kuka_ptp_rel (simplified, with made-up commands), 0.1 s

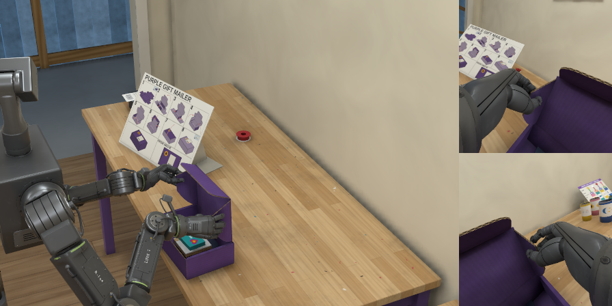R joints 18 29 -42 121 -30 -67 127, 553 -114 962, 78 48 -41, 59 -79 19, 2, tips 19 36 102, 25 53 106, 4 48 104, -10 46 102, -24 48 92. L joints 10 22 -35 123 -35 -67 120, 543 125 964, 81 -41 -41, -52 -83 -19, 0, tips 14 -39 100, 15 -53 105, 3 -50 104, -11 -47 102, -23 -47 92. Torso joints 724. Base. Camera -128 -1585 2118, 38 78 -50, 90 -44 0

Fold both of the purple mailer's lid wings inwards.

R: PTP_REL {A1 0.15, A2 1.03, A3 -0.23, A4 0.31, A5 1.30, A6 1.69, A7 -0.61}
R: GRIP(14.0)
R: SET_thumb({thumb_x -2.4, thumb_y -8.2, thumb_z 1.4})
R: SET_index({index_x -1.1, index_y 4.5, index_z 0.4})
R: SET_middle({middle_x 0.0, middle_y 5.1, middle_z 0.4})
R: SET_ring({ring_x 0.0, ring_y 6.1, ring_z 0.0})
R: SET_little({little_x 0.0, little_y 5.9, little_z 0.0})
L: PTP_REL {A1 0.03, A2 1.09, A3 -0.23, A4 0.31, A5 1.43, A6 1.51, A7 -0.61}
L: GRIP(0.0)
L: SET_middle({middle_x 0.0, middle_y -1.1, middle_z 0.3})
